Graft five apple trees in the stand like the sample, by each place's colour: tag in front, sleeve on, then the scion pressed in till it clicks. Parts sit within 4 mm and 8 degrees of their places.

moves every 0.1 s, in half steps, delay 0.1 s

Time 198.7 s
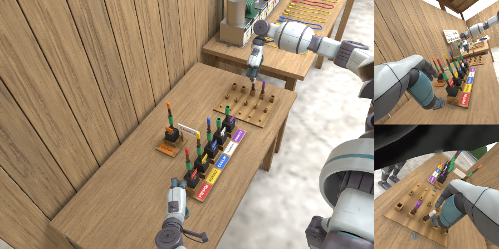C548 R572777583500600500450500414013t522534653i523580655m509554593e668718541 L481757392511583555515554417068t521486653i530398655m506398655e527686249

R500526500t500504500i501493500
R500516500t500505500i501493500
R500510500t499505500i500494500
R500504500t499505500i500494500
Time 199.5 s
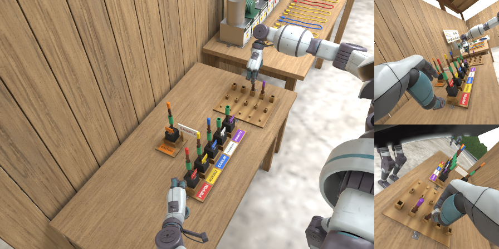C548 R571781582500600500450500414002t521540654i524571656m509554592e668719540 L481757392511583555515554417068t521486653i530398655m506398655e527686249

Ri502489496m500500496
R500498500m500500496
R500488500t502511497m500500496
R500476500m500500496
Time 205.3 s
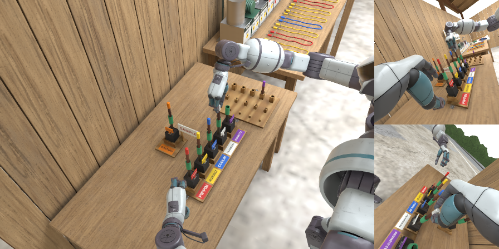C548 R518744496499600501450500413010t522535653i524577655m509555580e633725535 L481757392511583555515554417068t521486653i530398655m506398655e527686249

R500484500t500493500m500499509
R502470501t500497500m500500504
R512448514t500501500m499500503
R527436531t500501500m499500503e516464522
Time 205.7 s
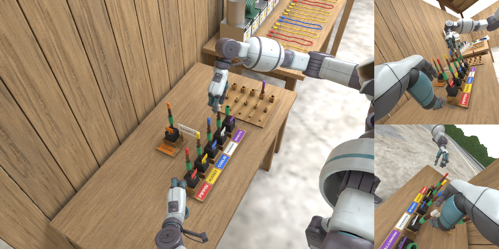C548 R519740496499600501450500413023t521527653i522588655m509554588e633722536 L481757392511583555515554417068t521486653i530398655m506398655e527686249

R550444562e546462529
R572464590m500500503
R584478604m500501502
R584484604
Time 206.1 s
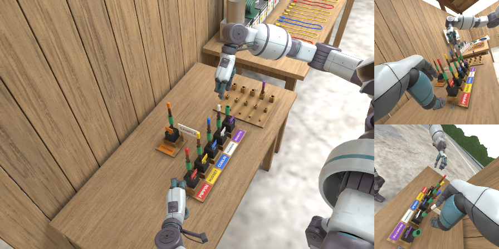C548 R528730508499600501450500413022t521528653i522588655m508553591e642717541 L481757392511582555515554417068t521486653i530398655m506398655e527686249

R582488603
R582494603500502497500
R582496603e578466510
R583504601
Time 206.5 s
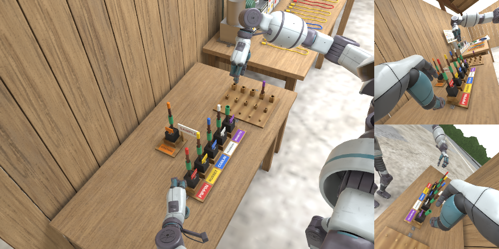C548 R548727532499600500449499414023t521528653i522588655m508554593e664710544 L481757392511582555515554417068t521486653i530398655m506398655e527686249

R580524599
R577550593
R569572584
R562586577
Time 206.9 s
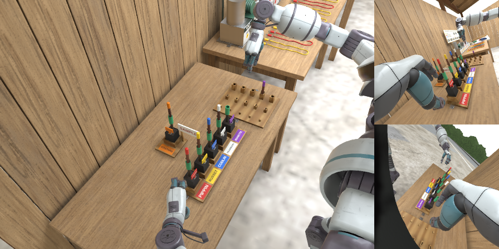C548 R563732550499600500449499414023t521528653i522588655m508554593e675707544 L482757392511582555515554417068t521486653i530398655m506398655e527687249

R559594571502500497500e536502493
R555596569e529504492
R552596564e521508493
R545592556
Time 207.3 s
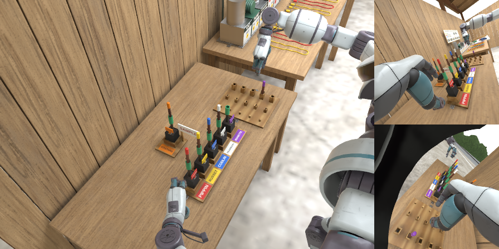C548 R578754568500600500449500414023t521528653i522588655m508554593e685709542 L481757392511583555515554417068t521486653i530398655m506398655e527687249

R533576539501500498500
R518556522
R507534508
R502518501
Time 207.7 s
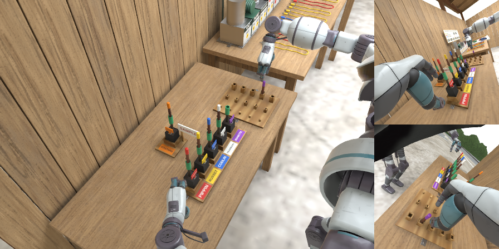C548 R584769575500600500449500414023t521528653i522588655m508554593e686712540 L481757392511583555515554417068t521486653i530398655m506398655e527686249

R500508500
hold
hold
hold
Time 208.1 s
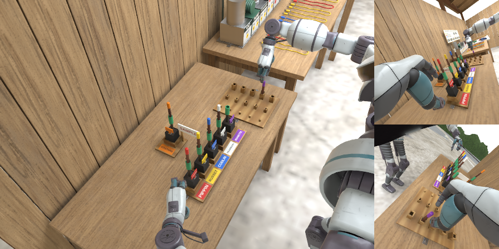C548 R584771575500600500449500414023t521528653i522588655m508554593e685712540 L481757392511583555515554417068t521486653i530398655m506398655e527686249

R501514498t500503500i501495500
R500528497t500505500i501494500
R500536497499500502500i501493500
R501534498t500504500i501494500
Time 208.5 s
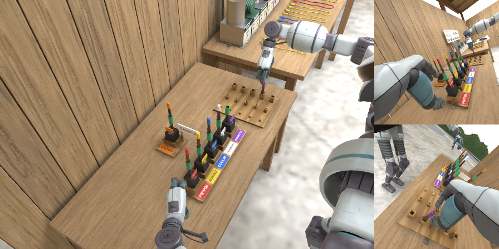C548 R584776575500600500449500414016t522532653i523583655m508554593e685714540 L481757392511583555515554417068t521486653i530398655m506398655e527686249

R501532498t500504500i501494500
R500526500i500494500
R500518500t500504500i500494500
R500510500t499504500i500494500
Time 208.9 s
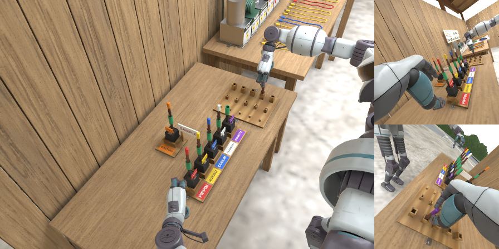C548 R584781575500600500449500414010t522535653i524577655m508554593e685716539 L481757392511583555515554417068t521486653i530398655m506398655e527686249

R500504500t500504500i501494500
Rt500504500i501494500
Rt500505500i501494500
Rt500502500i500497499
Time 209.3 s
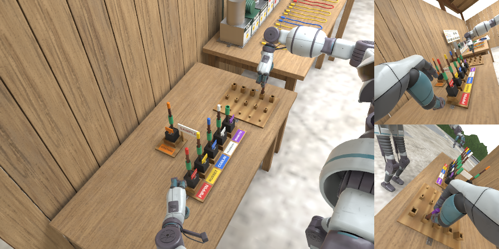C548 R584782575500600500449500414003t521539653i524571656m508554593e685716539 L481757392511583555515554417068t521486653i530398655m506398655e527686249

Rt501506498i501493497m500500498
R500502500t501510497i502490496m500499496
Rt501511497i502489496
Rt501511497i502489496m500500496
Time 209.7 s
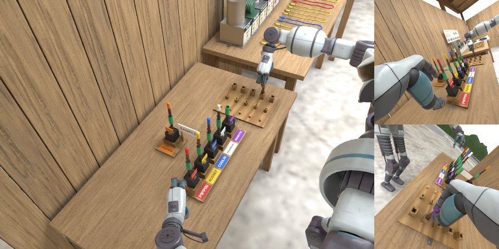C548 R584782575500600500449500414001t521540653i525570655m508554590e685716539 L481757392511583555515554417068t521486653i530398655m506398655e527687249

R500494500m500500496
R500482500m500500496
R500470500t501507498i501492498m500500496
R500462500t501505499i500495499m501500496
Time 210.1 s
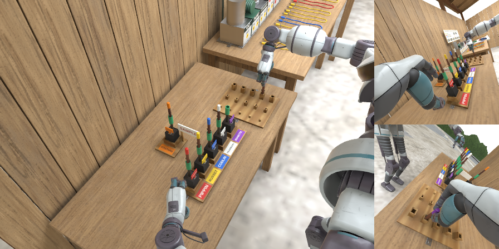C548 R584779575500600500449500414001t521540653i525569655m508554586e685716539 L481757392511583555515554417068t521486653i530398655m506398655e527686249

R500458500e504478508
R498454499m500501498
R490448490t501505499i501494498
R475442473
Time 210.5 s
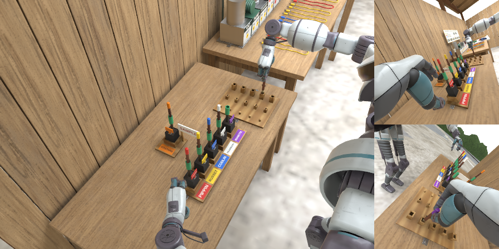C548 R584770575500600500449500414002t521540653i524570656m509555582e686712540 L481757392511583555515554417068t521486653i530398655m506398655e527687249

R456438453
R438442433
R426448422500498500500
R423448420
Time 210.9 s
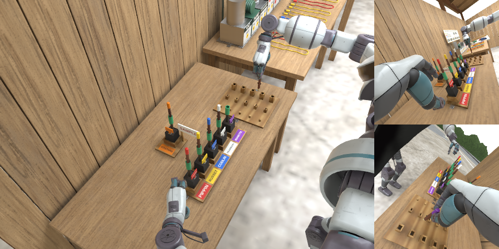C548 R574757563500600500449500414002t521540653i524570655m509555582e684711541 L482757392511583555515554417068t521486653i530398655m506398655e527687249

R425450418e451506507
R426450419
R425450418t501507498i501494498
R425450418t501506499i501495499
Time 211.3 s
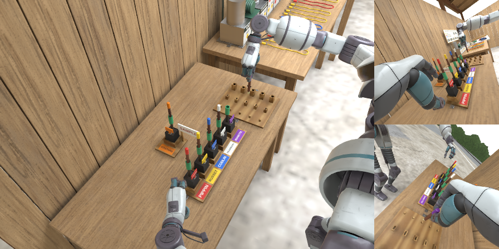C548 R557746546500600501450501413002t521540653i524570655m509555582e673713542 L481757392511583555515554417068t521486653i530398655m506398655e527686249

R425452418
R425450418498498499500t501505499i501494498m500500501
R426454419e421502497
R430460424e427498496
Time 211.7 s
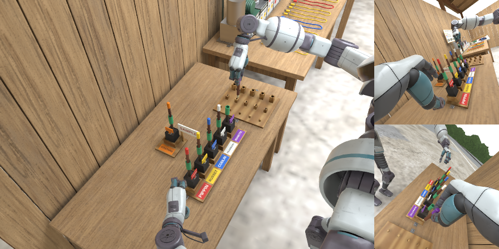C548 R539735526501600500451501413002t521540653i525570655m509555582e653715542 L481757392511583555515553417068t521486653i530398655m506398655e527686249

R443474437
R460492454499500502500
R477504474
R490510490
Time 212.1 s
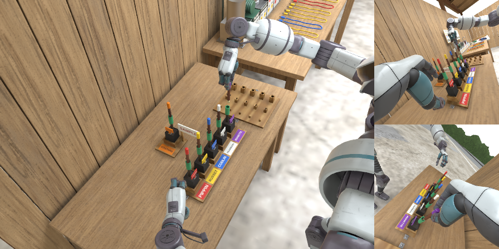C548 R530732516501600500451501413002t521540653i524570655m509555583e643716541 L481757392511583555515554417068t521486653i530398655m506398655e527686249

R498512499
hold
hold
R500500500
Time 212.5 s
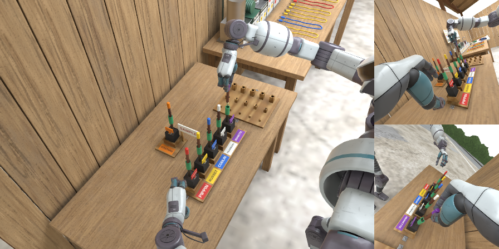C548 R529733516500600500451500413002t521540653i524570655m509555583e643717541 L481757392511583555515554417068t521486653i530398655m506398655e527686249

R500502500
hold
hold
R502508497503500500500
R505518494506500499500
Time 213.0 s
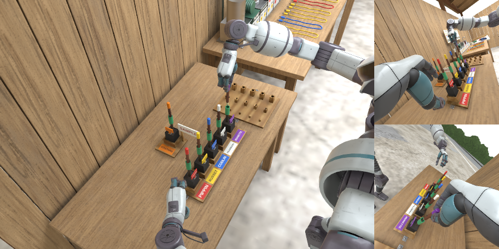C548 R529734516500600500451500413002t521540653i524570655m509555583e643717541 L481757392511583555515554417068t521486653i530398655m506398655e527686249

R504528495
R501532498
R500536500
R500532500
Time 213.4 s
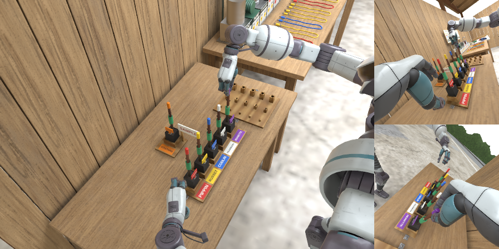C548 R530740515501600502451502413002t521540653i524570655m509555583e645718540 L481757392511583555515554417068t521486653i530398655m506398655e527686249

R500524500
R500516500
R500508500
hold
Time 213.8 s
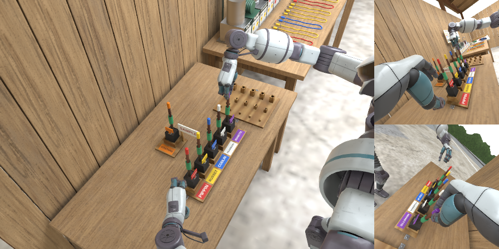C548 R530744515501600502451502413002t521540653i524570655m509555583e646721539 L481757392511583555515554417068t521486653i530398655m506398655e527686249

hold
Rt502506499i500495499
Rt501503499i500497499
R500498500t500501500i500499500
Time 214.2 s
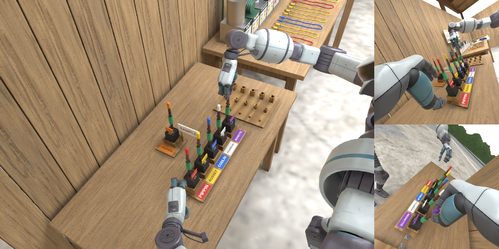C548 R530745515501600502451502413002t522540653i524570655m509555583e646721539 L481757392511583555515554417068t521486653i530398655m506398655e527686249

Rt499499500i500500499
R500498500i500501500
Rt500499500
Rt500499500i500501500
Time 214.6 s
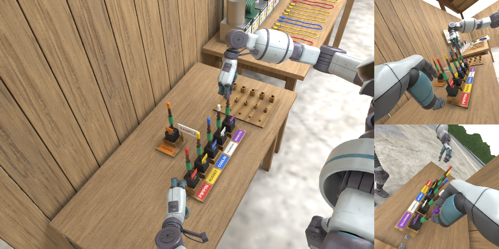C548 R530744515501600502451502413005t521538654i524571655m509555583e646721539 L481757392511583555515554417068t521486653i530398655m506398655e527686249

Rt500495500i499504500
Rt500493500i499510500m500500503
Ri499510500m500501505
R500498500t500498500m500502505
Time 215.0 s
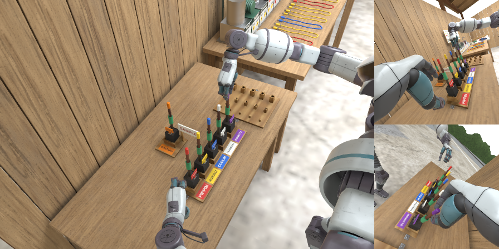C548 R530744515501600502451502413013t521533654i523577655m509555584e646721539 L481757392511583555515554417068t521486653i530398655m506398655e527686249

R500494500m500500503
R500488500t501502500m500500503
R499480502
R502472504497500500500m500500502
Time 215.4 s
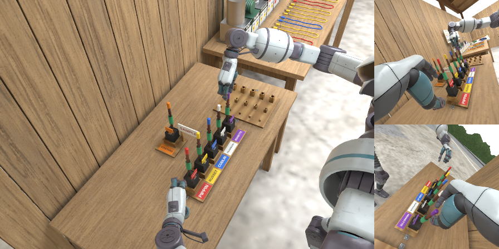C548 R530742515501600502451502413016t521533654i523582655m509556589e645720539 L481757392511583555515554417068t521486653i530398655m506398655e527686249

R505470509496500502500m500500502
R511472519492500504500
R513480525489500504500m500499502
R516494528489502504500
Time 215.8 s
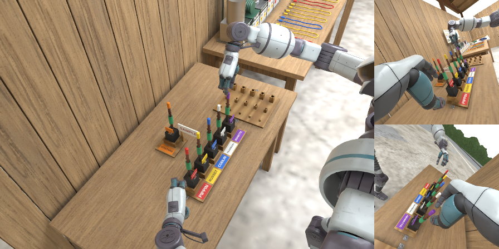C548 R532736518498600497450497413015t522533654i523582655m509555591e647718540 L481757392511583555515554417068t521486653i530398655m506398655e527686249

R513508523492502504500
R507514513495500503500
R502516504m500500501
R500522500
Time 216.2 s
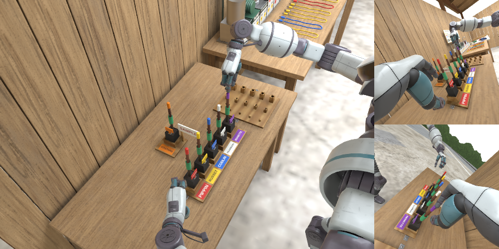C548 R534737521496600493450491414015t522533654i523582655m509555592e650719540 L481757392511583555515554417068t521486653i530398655m506398655e527686249

R498526499
R500534500
R499536502
Ri500503501
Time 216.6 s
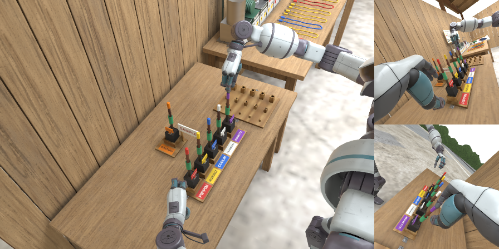C548 R534738521494599491450489414014t522533654i523580654m509555593e651720540 L482757391511582555515554417068t521486653i530398655m506398655e527687249

Ri499503501
Ri499504501
Ri499504501
R500528503i499505501
R499518502e502492504
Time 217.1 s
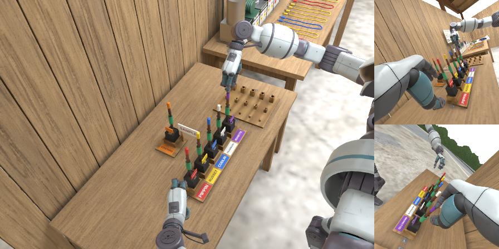C548 R533738521494599490450488414014t522533654i523581654m509555593e651721540 L482757391511583555515554417068t521486653i530398655m506398655e527687249

R499504502
R497492500i499504502
R493480489
R484474472i500500501
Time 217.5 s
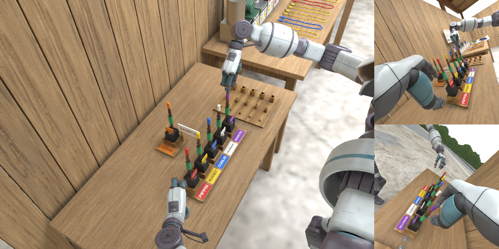C548 R533737521496600492450491414016t522533654i522585656m509555593e650719541 L481757392511583555515554417068t521486653i530398655m506398655e527686249

R473482451504502498500i501497499
R457494431
R454504426501502498500
R461514436501502498500
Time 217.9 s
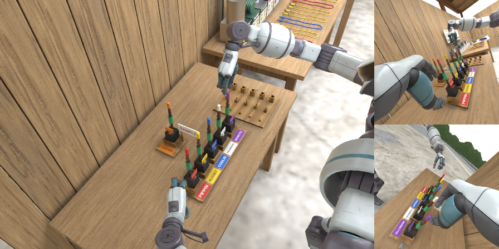C548 R528734512496600494450493414015t522533654i523583655m509555593e644719540 L482756392511583555515554417068t521486653i530398655m506398655e527686249

R473518456
R489520479
R498522493
R502524501
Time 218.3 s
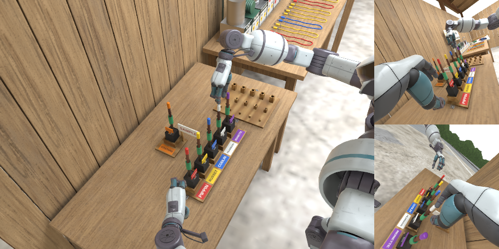C548 R522737502497600495449494414015t522534654i523583655m509555593e638722537 L481757392511583555515554417068t521486653i530398655m506398655e527686249

R502530501
R500536503
R500538503i499501501
Ri499502501
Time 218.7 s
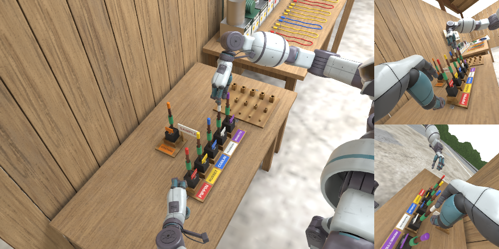C548 R522738502495600493449492415014t522534654i523581654m509555593e638723537 L482757391511582555515554417068t521486653i530398655m506398655e527687249

Ri499503502
Ri499504502
R499536504i499505502
R499532504
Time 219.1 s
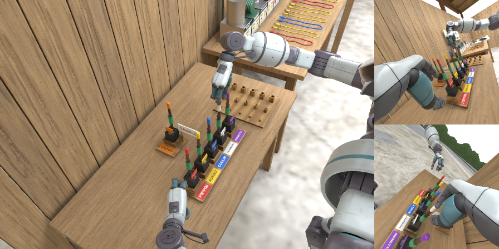C548 R522738501495600492449490415013t522534654i523580654m509555593e639724537 L482757391511583555515554417068t521486653i530398655m506398655e527687249

R499520504i499506502
R499506504
R499494502
R493484492
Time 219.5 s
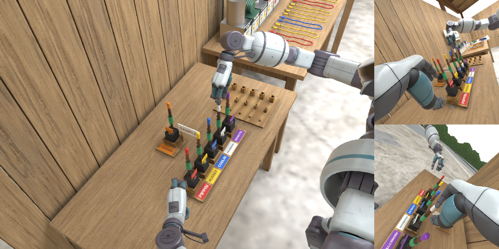C548 R522738502496600492449491415015t522534654i523583655m509555593e638724537 L482757392511583555515554417068t521486653i530398655m506398655e527687249

R485476473i500501500e476484501
R473482451i500498499
R459494430501498498500i501497499
R452504425500496500500
